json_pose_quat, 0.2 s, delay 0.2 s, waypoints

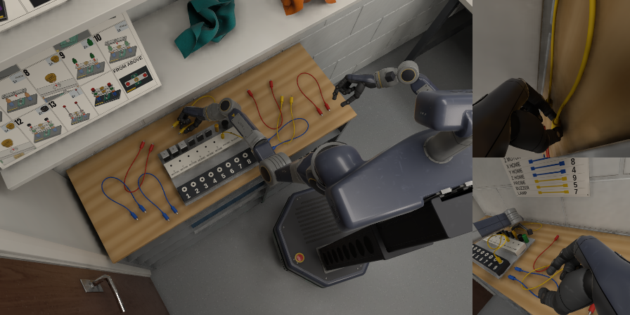R 382 -12 210, -36 68 -64, 88 47 0, 11, tips 15 28 124, 15 65 126, 6 43 74, -10 40 66, -21 39 60. L 528 549 13, -33 69 -65, -90 -43 0, 2, tips 15 -34 125, 16 -59 126, 6 -43 74, -10 -41 65, -21 -39 59. Base. Camera -116 538 1444, 31 -10 -95, -30 -96 1
{"right": {"position": [0.382, -0.012, 0.210], "rotation": [0.362, -0.464, -0.778, -0.219], "gripper": 0.011, "thumb": [0.015, 0.028, 0.124], "index": [0.015, 0.065, 0.126], "middle": [0.006, 0.043, 0.074], "ring": [-0.010, 0.040, 0.066], "little": [-0.021, 0.039, 0.060]}, "left": {"position": [0.528, 0.549, 0.013], "rotation": [0.224, -0.767, 0.483, 0.356], "gripper": 0.002, "thumb": [0.015, -0.034, 0.125], "index": [0.016, -0.059, 0.126], "middle": [0.006, -0.043, 0.074], "ring": [-0.010, -0.041, 0.065], "little": [-0.021, -0.039, 0.059]}, "base": [0.000, 0.000, 0.000]}

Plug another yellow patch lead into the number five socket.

{"right": {"rotation": [0.360, -0.463, -0.780, -0.219], "index": [0.015, 0.066, 0.126], "middle": [0.007, 0.043, 0.074]}, "left": {"position": [0.532, 0.541, 0.027], "rotation": [0.223, -0.769, 0.481, 0.358], "gripper": 0.000, "thumb": [0.016, -0.042, 0.122], "index": [0.017, -0.050, 0.123], "middle": [0.006, -0.044, 0.069], "ring": [-0.010, -0.041, 0.060], "little": [-0.020, -0.040, 0.054]}}
